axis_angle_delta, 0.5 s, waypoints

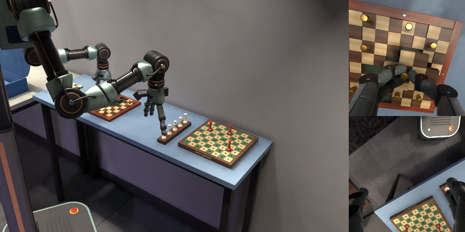R 435 -372 235, 0 0 -100, 0 100 0, 126, tips 0 -75 146, 12 74 147, -12 74 147. L 396 254 70, -4 0 -100, -59 80 2, 2, tips 0 9 145, 12 -9 147, -12 -11 146. Base. Camera -7 -1444 919, 38 78 -49, 91 -42 3

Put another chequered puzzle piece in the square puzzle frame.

right position: 0.0 0.1 0.0; rotation: -0.99 0.11 0.01 0.1
left position: 0.0 -0.5 -1.8; rotation: -0.32 -0.35 -0.88 0.4; gripper: 0.0; thumb: 0.0 -0.3 -0.1; index: 0.0 0.2 -0.1; middle: 0.0 0.2 -0.1
base: 0.0 0.0 0.0
